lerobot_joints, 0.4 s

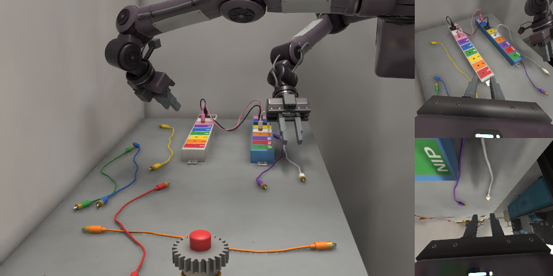R joints 77 32 -107 107 -34 20 -134, 320 83 90, -37 70 -61, -88 -47 0, 27. L joints 93 18 -124 32 -66 74 9, 626 164 169, -18 -69 -70, -97 26 0, 27. Torso joints 792. Base. Camera -12 1230 437, 43 -86 -28, -90 -44 -1
{"right_j1.pos": 76.7, "right_j2.pos": 32.4, "right_j3.pos": -106.6, "right_j4.pos": 106.6, "right_j5.pos": -33.6, "right_j6.pos": 20.1, "right_j7.pos": -134.1, "right_grip.pos": 24, "left_j1.pos": 92.7, "left_j2.pos": 18.5, "left_j3.pos": -123.6, "left_j4.pos": 32.3, "left_j5.pos": -65.8, "left_j6.pos": 74.3, "left_j7.pos": 8.7, "left_grip.pos": 24, "t1.pos": 792.1, "forward.pos": 0.0, "left.pos": 0.0, "turn_left.pos": 0.0}

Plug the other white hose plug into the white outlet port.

{"right_j1.pos": 70.5, "right_j2.pos": 32.1, "right_j3.pos": -108.9, "right_j4.pos": 107.0, "right_j5.pos": -28.8, "right_j6.pos": 12.9, "right_j7.pos": -135.6, "right_grip.pos": 24, "left_j1.pos": 92.7, "left_j2.pos": 18.4, "left_j3.pos": -123.6, "left_j4.pos": 32.2, "left_j5.pos": -65.7, "left_j6.pos": 74.3, "left_j7.pos": 8.7, "left_grip.pos": 24, "t1.pos": 792.1, "forward.pos": 0.0, "left.pos": 0.2, "turn_left.pos": 0.0}
